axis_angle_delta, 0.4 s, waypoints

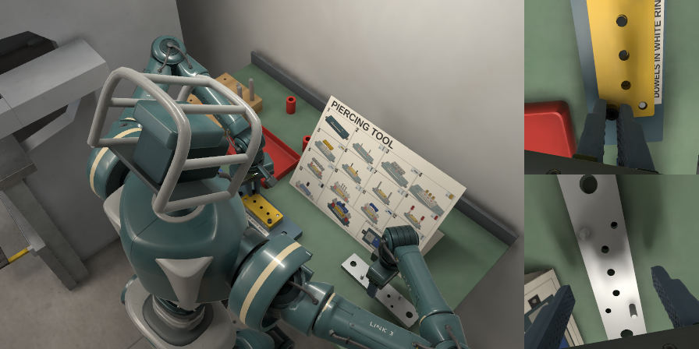R 324 -332 57, 0 -1 -100, -99 13 0, 76. L 315 92 71, 0 0 -100, -91 42 0, 12. Base. Camera -225 -448 1160, 44 41 -80, 66 -75 -2

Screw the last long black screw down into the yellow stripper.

right position: 0.0 0.0 0.0
left rotation: 0.00 0.00 -1.00 49.4; gripper: 0.0
base: 0.0 0.0 0.0
